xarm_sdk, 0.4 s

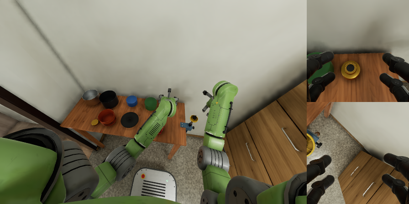R 557 -316 1024, 31 -22 -92, 66 -65 38, 79, tips 18 -48 147, 18 47 147, -18 47 147, -18 -47 147. L 601 -25 1014, 78 -5 -62, -6 -100 0, 73, tips 18 45 147, 18 -45 147, -18 -45 146, -18 44 146. Base. Head 9 52. Camera 108 10 1590, 61 9 -78, 15 -99 0
right.set_servo_cartesian([557.3, -315.8, 1024.2, 157.9, -3.0, 46.9])
right.set_gripper_position(532)
right.move_thumb(18.0, -47.5, 146.6)
right.move_index(18.4, 47.4, 146.8)
right.move_middle(-18.4, 47.2, 146.7)
right.move_ring(-18.4, -47.5, 146.7)
left.set_servo_cartesian([601.0, -25.4, 1014.2, 179.7, -51.8, -3.3])
left.set_gripper_position(493)
left.move_thumb(18.4, 44.5, 146.7)
left.move_index(18.4, -44.6, 146.7)
left.move_middle(-18.4, -44.8, 146.4)
left.move_ring(-18.4, 44.5, 146.4)
base.move(0.0, 0.0, 0.0)
head.move(8.6, 51.6)

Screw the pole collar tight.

right.set_servo_cartesian([579.9, -363.8, 1029.2, 144.5, 3.3, 58.7])
right.set_gripper_position(535)
right.move_thumb(18.0, -47.7, 146.6)
right.move_index(18.4, 47.5, 146.6)
right.move_middle(-18.4, 47.5, 146.7)
right.move_ring(-18.4, -47.8, 146.7)
left.set_servo_cartesian([601.2, -25.5, 1013.8, 179.7, -51.7, -3.3])
left.set_gripper_position(494)
left.move_thumb(18.4, 44.7, 146.7)
left.move_index(18.4, -44.6, 146.5)
left.move_middle(-18.4, -45.1, 146.4)
left.move_ring(-18.4, 44.7, 146.2)
base.move(0.1, -0.1, 0.0)
head.move(8.5, 51.6)
